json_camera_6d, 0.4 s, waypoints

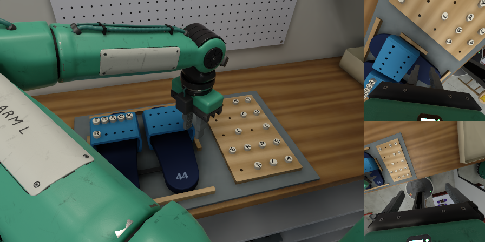R 415 -208 472, -2 72 69, 99 -9 13, 110. L 27 18 647, -3 73 69, 67 53 -53, 28. Camera 565, 3 -72 -69
{"right": {"position": [0.415, -0.208, 0.472], "rotation": [-0.153, -0.684, 0.714, 0.988, -0.088, 0.127], "gripper": 0.110}, "left": {"position": [0.027, 0.018, 0.647], "rotation": [0.744, -0.442, 0.501, 0.667, 0.528, -0.525], "gripper": 0.028}}

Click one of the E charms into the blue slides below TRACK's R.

{"right": {"position": [0.415, -0.207, 0.472], "rotation": [-0.153, -0.684, 0.713, 0.988, -0.088, 0.128], "gripper": 0.110}, "left": {"position": [0.114, 0.042, 0.675], "rotation": [0.593, -0.543, 0.594, 0.804, 0.427, -0.414], "gripper": 0.028}}
